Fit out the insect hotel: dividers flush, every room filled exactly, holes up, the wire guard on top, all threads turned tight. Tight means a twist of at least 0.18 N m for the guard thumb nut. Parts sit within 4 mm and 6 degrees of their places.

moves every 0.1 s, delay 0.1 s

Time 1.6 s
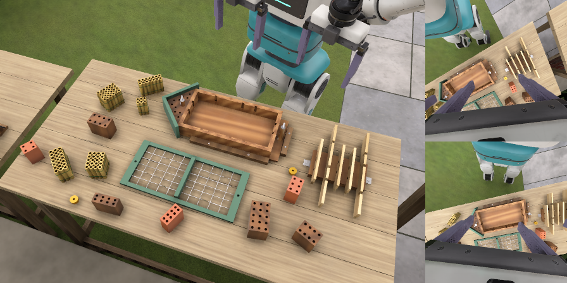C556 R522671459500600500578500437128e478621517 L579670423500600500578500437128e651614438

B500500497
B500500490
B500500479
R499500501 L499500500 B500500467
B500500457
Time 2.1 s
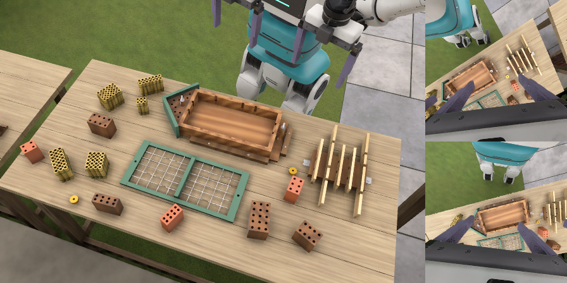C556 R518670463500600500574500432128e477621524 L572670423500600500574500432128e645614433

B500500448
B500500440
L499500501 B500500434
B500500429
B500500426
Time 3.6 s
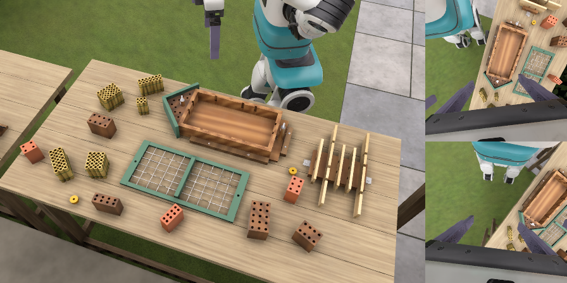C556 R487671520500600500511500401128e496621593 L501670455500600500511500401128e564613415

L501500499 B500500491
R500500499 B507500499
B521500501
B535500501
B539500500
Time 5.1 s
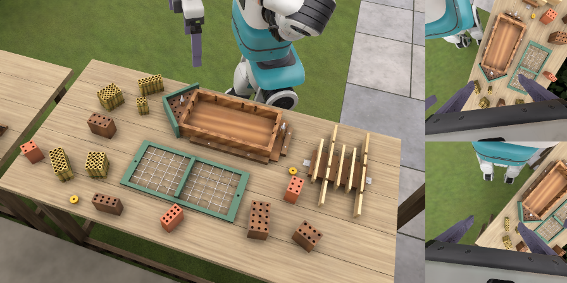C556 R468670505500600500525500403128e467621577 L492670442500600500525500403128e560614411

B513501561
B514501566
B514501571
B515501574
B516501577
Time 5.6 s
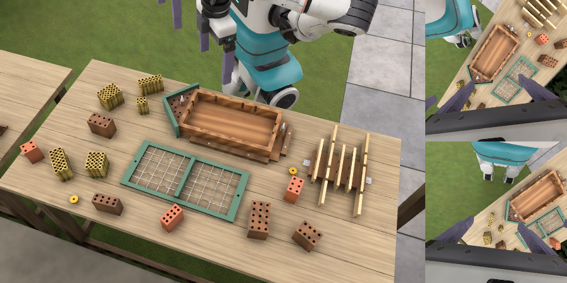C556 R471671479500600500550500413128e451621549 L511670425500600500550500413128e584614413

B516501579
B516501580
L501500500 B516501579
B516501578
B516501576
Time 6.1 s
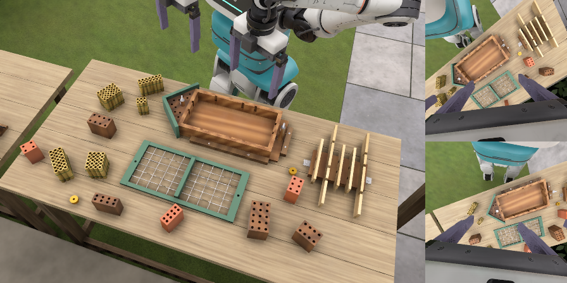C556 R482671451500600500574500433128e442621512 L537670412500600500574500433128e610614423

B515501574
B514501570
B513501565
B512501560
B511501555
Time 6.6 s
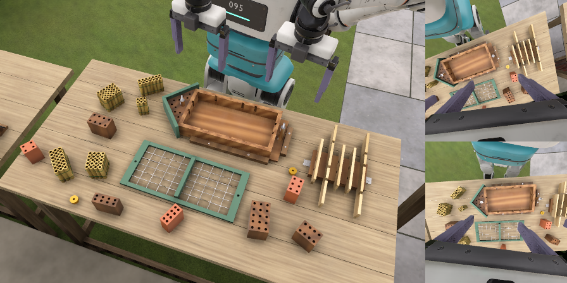C556 R499671431500600500589500454128e443621479 L562670407500600500589500455128e630614437

B510500548
B509500540
L499499500 B507500533
B505500525
B503500517
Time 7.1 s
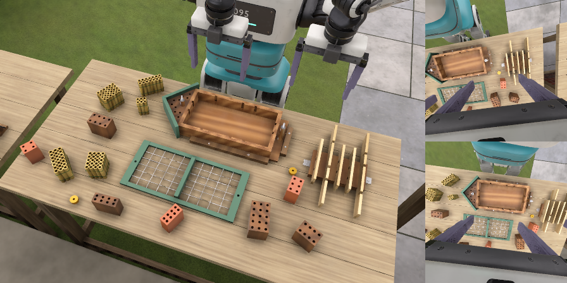C556 R510671422500600500595500468128e448621461 L575670408500600500595500468128e638614448

R499499500 L499500500 B502500508
hold
R499500500 L499500500
hold
hold
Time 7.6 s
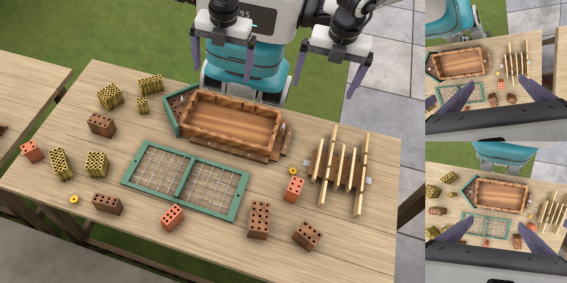C556 R511670421500600500595500469128e448621459 L576670408500600500595500470128e639614448

hold
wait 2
L501500500
L503500499
L506499498499501500500e503501504
L509499497499502500500e505500507
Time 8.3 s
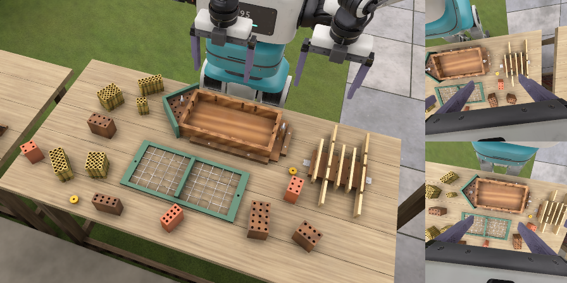C556 R511670421500600500595500469128e448621459 L578670407500600499595500469128e639614449

L512499497499503500500e507501508
L515499496498504501500e509503510
L518500495498504501500e510504512
L520500495498504501500e510504512
L522500495498505500500e511505513
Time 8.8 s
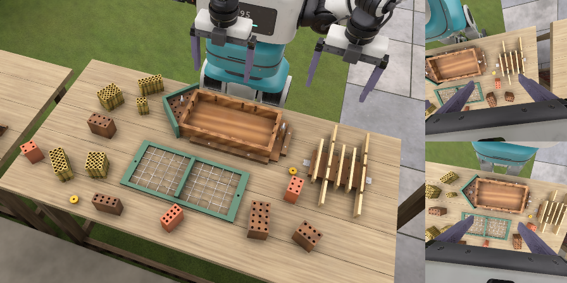C556 R511670421500600500595500469128e448621459 L587669405498600496593501462128e645616455

L524501496498507500500e512507515
L525503497498508501500e514509516
L526504497498508502500e515510516
L527506498498509502500e515512516
L527508499498511502500e514515516
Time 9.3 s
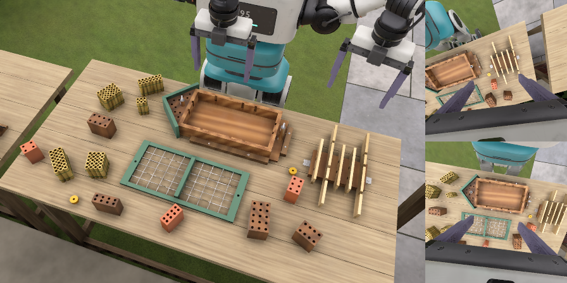C556 R511670421500600500595500469128e448621459 L601671404493600493585502448128e653622464

L526510500498512502500e514517515
L524513501498514502500e514519514
L521516501498515502500e513520512
L518518501498517503500e513522510
L515519501498519503500e512523508
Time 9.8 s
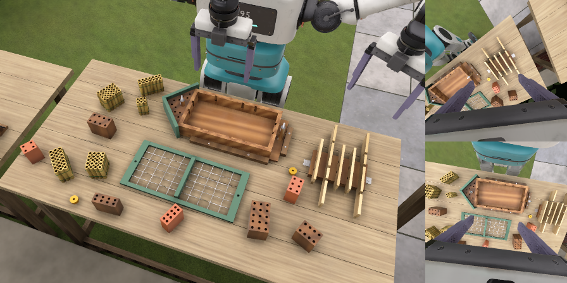C556 R511670421500600500595500469128e448621459 L614679404485599492567504426128e661634471

L512521501498520503500e511525505
L508523501497522503500e510527503
L503524500497524503500e508525500
L499525500497525503500e506526495
L495525499496526503500e505526493
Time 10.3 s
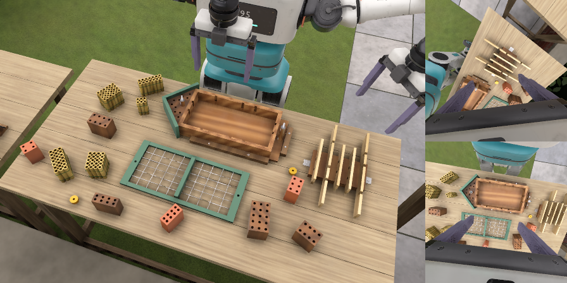C556 R511670421500600500595500469128e448621459 L617692404475597495529503404128e666648472

L491524498495528503500e503524490
L489522498495529502500e502523488
L487521498494529501500e500520486
L485519497494530501500e499517484
L484517497494530501500e498515482
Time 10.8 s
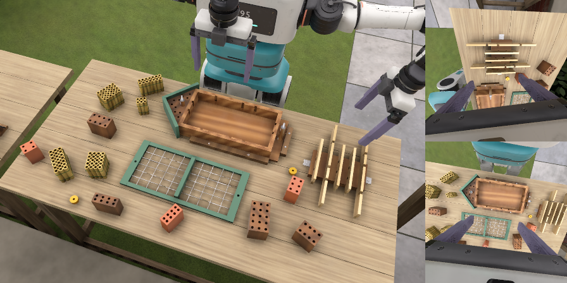C556 R511670421500600500595500469128e448621459 L610704403470595501473492404128e667660465

L484515497493530500500e497511483
L484514497492530499500e496508483
L485512497493530498500e495506483
L487510496493529498500
L489509496493528497500
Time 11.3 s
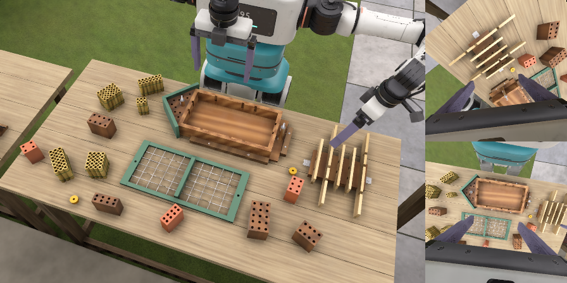C556 R511670421500600500595500469128e449622460 L602712401474596505424483437128e664665455

L491507497493527497500e494498485
L492505497494526496500e494498485
Re499499501 L494505496495525496500e494493487
L497504496495523496500e494492490
L499502494494525495500e494488491
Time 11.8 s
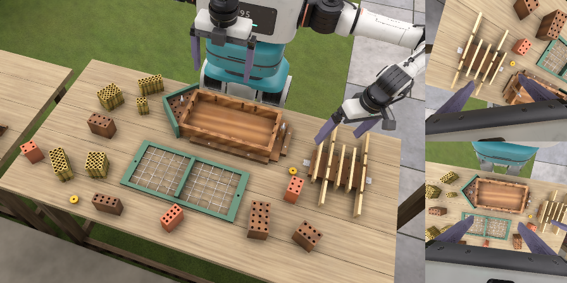C556 R511671421500600500595500469128e448621460 L598715399482598505404484477128e661664448

L500502495494526493500e494487490
L501501496496520494500e495490493
L502501497497516495500e496492495
L503500496497513496500
L503500497498511497500
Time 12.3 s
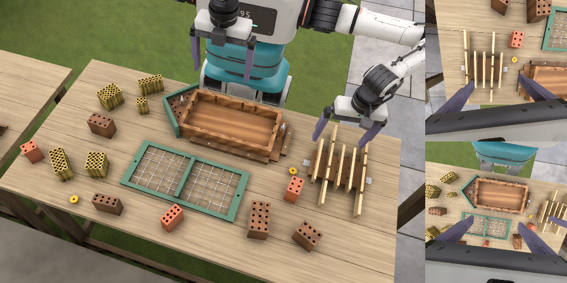C556 R511671421500600500595500469128e448621460 L599715397495600502402494516128e659658444

L503500498499510497500e498493498
L503500498499508497500
L502499498499506498500
L501500499499504498500
hold
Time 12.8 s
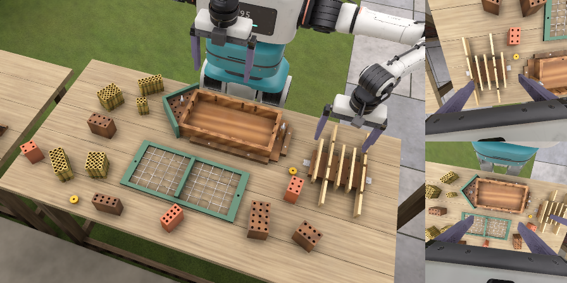C556 R511670421500600500595500469128e448621460 L600715396500600500405500530128e658656443

hold
hold
R492505504500501500460 L501510500500500500460
R482510508500503500460 L501522500500500500460
R471516512500504500460 L500533500500500500460
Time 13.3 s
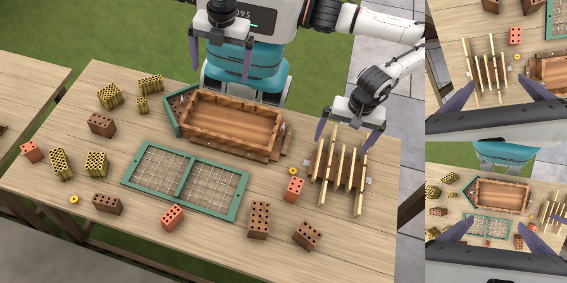C556 R507673423500600500595500467128e444622461 L600720396500600500405500531128e658657443

R462522515500505500500 L500539500
R455526518500506500460 L500534500500500500460
R453527520501507500471e457517528 L500524500500500500460
R452527521501507500500e460517532 L499511500500500500460
R452527521501506500500 L500503500500500500460
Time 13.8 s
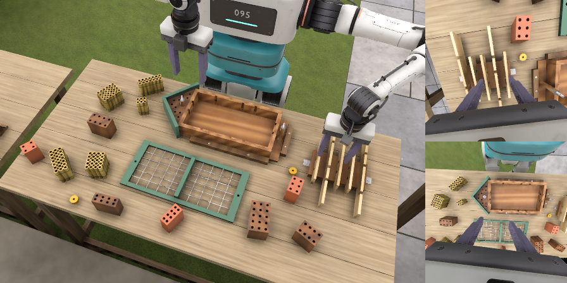C556 R482687433501600499590499457074e420631475 L600735395500600501405500531050e658660442

R451528521501507501500 L500500500500500500471
R451528521501507501500
R452527520500507501500
R452527520500507501500e477524546
R452527521501506500500e483523546
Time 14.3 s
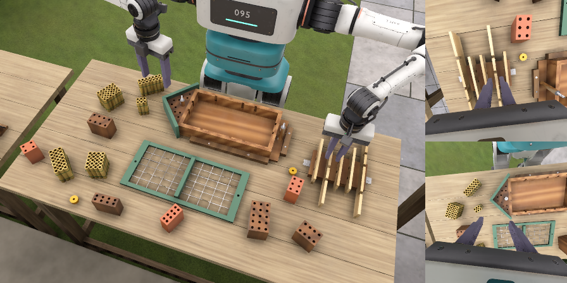C556 R455702444500600499583499445074e403646498 L600735395500600501405500531021e658660442

R451527521501506500500e487525547
R451528520500507501500e491525547
R452528520500507501500
R452527520500507501500
R452527520500507501500
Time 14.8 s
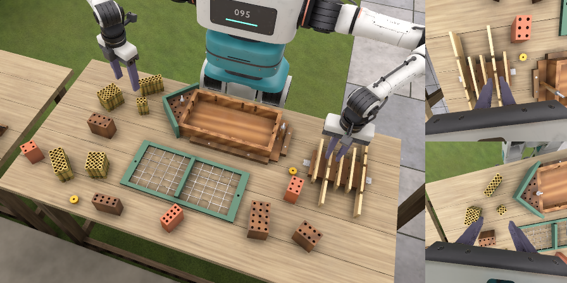C556 R428718455501600500576499435074e399660524 L600735395500600501405500531021e658659442

R455525519500506501500
R461523516501505501500
R474520511501504501500
R486516506
R494509502500501501500
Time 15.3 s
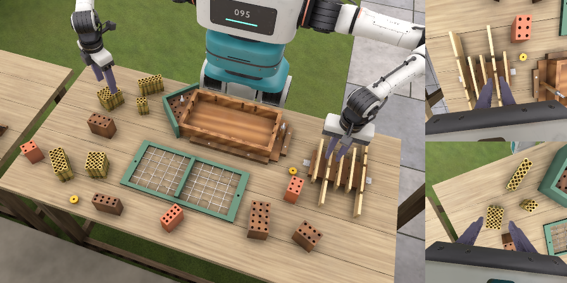C556 R410730463500600500570500429074e401665537 L600735395500600501405500531021e658659442

hold
hold
hold
L500508500
L500516500499501500500
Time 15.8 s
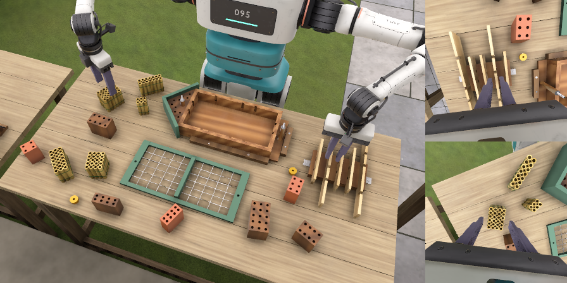C556 R409731463500600500570500428074e401666537 L600736395500600501405500531021e658660442

L501519500
L500519500500500501500
L500518500e500508498
L500516500500500500479
L501510500
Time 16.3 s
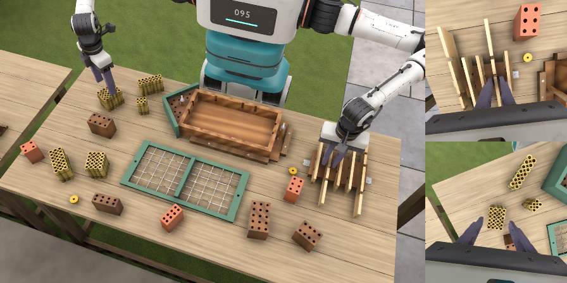C556 R410731463500600500570500428074e401666537 L600747396500600501405500531021e658662441

hold
hold
L500500500
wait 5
L500489500
L500475500
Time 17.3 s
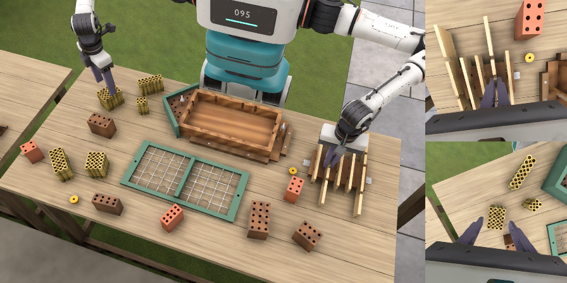C556 R410731463500600500570500428074e401666537 L600747396500600500405500531007e658662441

L500461500
L497450502500499500500
L486447507500492500500
L473452513501485500500
L459468520501478499500e483478477
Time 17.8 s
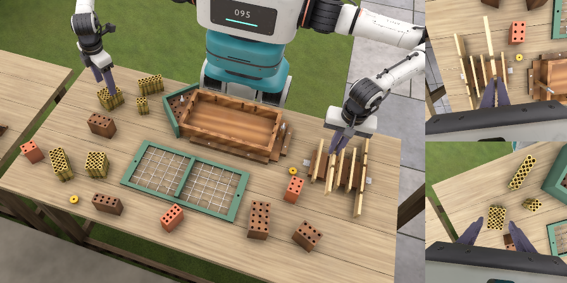C556 R410731463500600500570500428074e401666537 L596722398499600499403499523007e657658440

L448484525501471500500e474474471
L444494527500468500500e469473469
L443500528500468501500
L442501528500468501500
L442501528501468501500e449474470
